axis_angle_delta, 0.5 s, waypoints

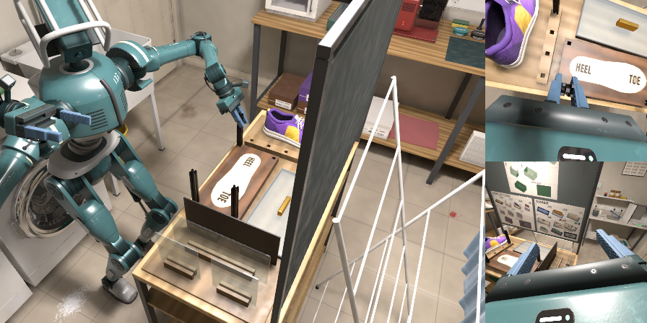R 331 -297 493, 96 27 -8, 28 -90 34, 110. L 475 290 163, 54 -1 -84, 0 -100 0, 18. Base. Camera 961 -726 1028, -31 66 -69, 89 45 2

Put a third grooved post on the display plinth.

right position: 0.0 0.0 0.0
left position: 0.0 0.0 -0.9; gripper: 0.0
base: 0.0 0.0 0.0
